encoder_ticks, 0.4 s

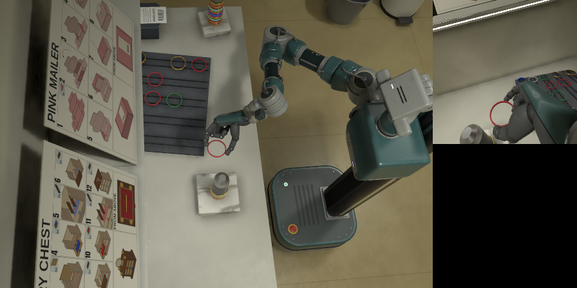R joints 67 46 -56 130 39 -81 118, 537 -29 224, 36 66 -66, 88 -48 0, 36, tips 14 11 125, 15 81 126, 6 43 68, -10 42 60, -21 40 55. Torso joints 623. Base. Camera 687 458 1514, -11 -36 -93, -99 10 8
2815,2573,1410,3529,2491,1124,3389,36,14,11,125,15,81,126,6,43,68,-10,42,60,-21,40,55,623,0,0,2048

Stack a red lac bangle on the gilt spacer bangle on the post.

2845,2458,1377,3495,2479,1124,3381,21,14,17,124,15,76,125,6,43,68,-10,42,60,-21,40,55,622,0,0,2048
